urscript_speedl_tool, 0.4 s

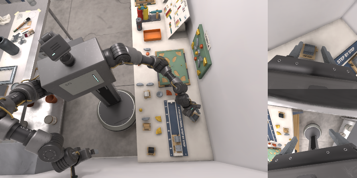R -347 836 -45, 0 100 0, -92 0 -39, 110. L 334 1185 217, 55 70 -46, -64 0 -77, 64. Base. Camera 1247, -11 93 36, 99 11 0

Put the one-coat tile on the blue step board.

speedl(in_tool([0.000, 0.000, 0.000, 0.00, 0.00, 0.00]), a=5) # right
rq_move(0) # right
speedl(in_tool([-0.005, -0.009, 0.002, 0.00, -0.01, 0.02]), a=5) # left
rq_move(107) # left
set_base([0.000, 0.000, 0.000])
